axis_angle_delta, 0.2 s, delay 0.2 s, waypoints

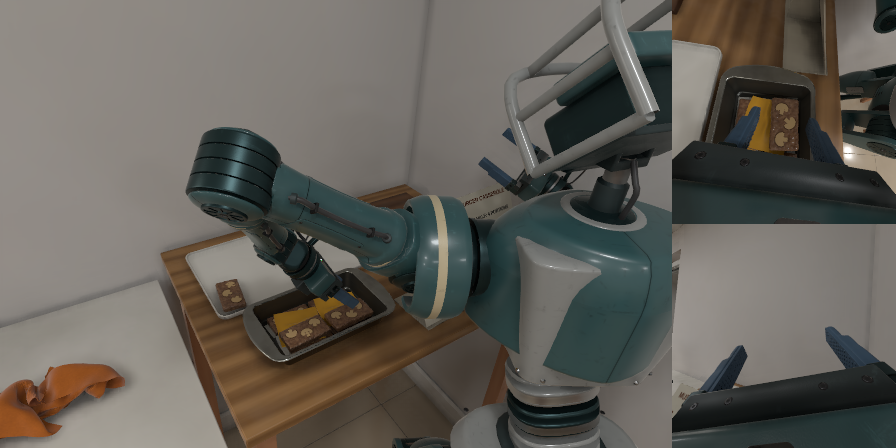R 417 4 321, 45 77 46, 75 -60 28, 110. L 207 333 91, 30 -59 -75, -89 -45 -1, 64. Base. Camera -475 356 678, 85 0 -53, 1 -100 2

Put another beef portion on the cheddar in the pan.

right position: 0.0 0.1 0.0; rotation: -0.68 0.22 0.70 1.0
left position: 1.3 4.6 0.3; rotation: -0.01 0.00 1.00 15.8
base: -0.1 0.0 0.0
